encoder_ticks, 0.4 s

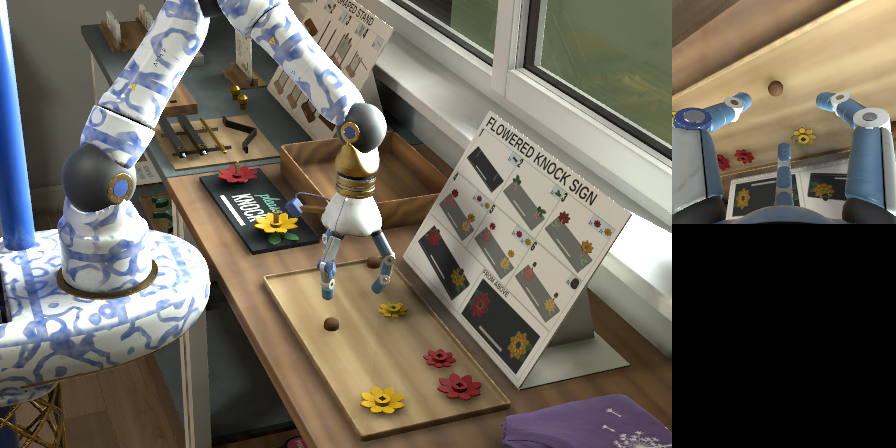R joints -27 35 -63 116 31 53 -87, 403 -168 78, -10 -7 -99, 80 58 -12, 82, tips 0 -49 147, 42 24 146, -42 25 147. Torso joints 474. Base. Camera -149 -1531 930, 32 83 -46, 93 -36 2
1737,2446,1336,3373,2398,2656,1053,82,0,-49,147,42,24,146,-42,25,147,474,0,0,2048

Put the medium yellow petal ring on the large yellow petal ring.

1981,2477,1408,3306,2448,2647,871,82,0,-49,146,43,25,146,-42,25,146,473,0,0,2048
